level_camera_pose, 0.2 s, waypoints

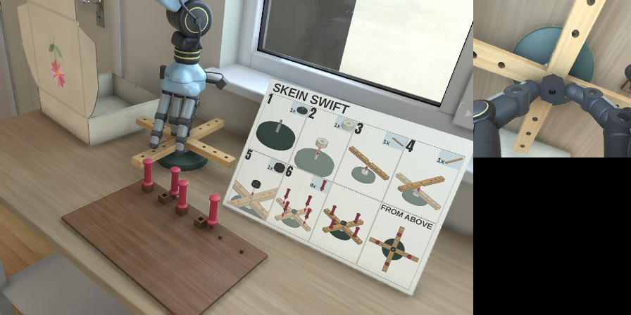R -85 473 933, 0 100 0, -27 0 -96, 29, tips 0 -27 175, 30 95 176, 0 25 177, -30 105 172. Camera 560, 6 50 86, 99 -11 0
R479618483500600500473500404029t500500500i500500500m500500500r500500500

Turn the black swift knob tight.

R479618483500600500475500403030i500501500m500501500r500501499
